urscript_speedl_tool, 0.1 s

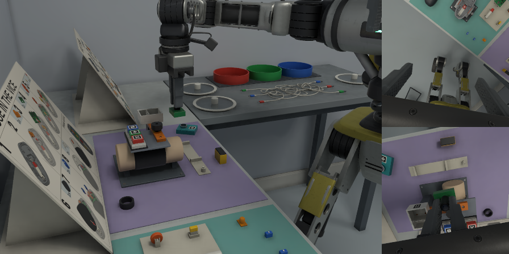R -36 282 793, 0 100 0, 37 0 -93, 15. L 285 63 440, 0 100 0, -67 0 74, 110. Base. Camera 454, 0 41 91, 100 1 0

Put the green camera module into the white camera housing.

speedl(in_tool([-0.093, -0.169, -0.021, 0.03, 0.01, 0.11]), a=5) # right
rq_move(255) # right
speedl(in_tool([0.000, 0.000, 0.000, 0.00, 0.00, 0.00]), a=5) # left
rq_move(0) # left
set_base([0.000, 0.000, 0.00])
